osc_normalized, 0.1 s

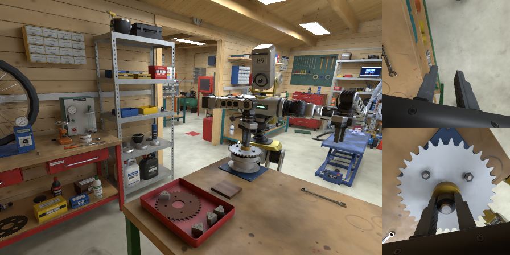R 419 40 153, 1 0 -100, -65 -76 0, 27. L 245 441 212, 0 0 -100, -86 51 0, 28. Base. Camera 1425 363 500, -80 -54 -26, -57 82 3

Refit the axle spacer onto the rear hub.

[0.001, 0.000, 0.002, 0.000, 0.000, 0.000, 0.24, 0.000, 0.000, 0.000, 0.000, 0.000, 0.000, 0.49, 0.000, 0.000, 0.000]
